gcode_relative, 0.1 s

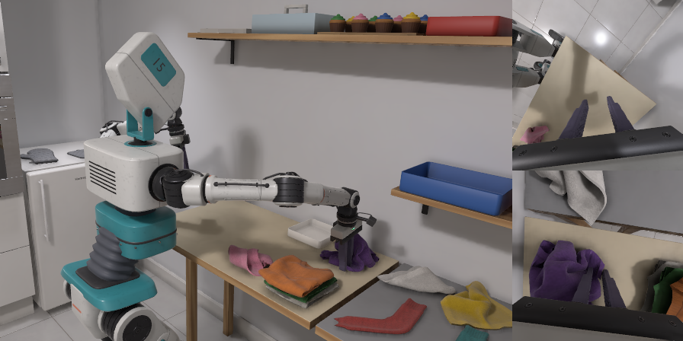R 549 -511 796, 12 0 -99, -99 -3 -12, 23. L 411 219 988, 14 -14 -98, 72 69 0, 45. Base. Camera -645 -1196 1514, 70 66 -28, 70 -72 4

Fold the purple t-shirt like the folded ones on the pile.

T1 G91 G1 X1.2 Y-0.3 Z-0.3 A0.0 B-0.2 C0.0 S20.6
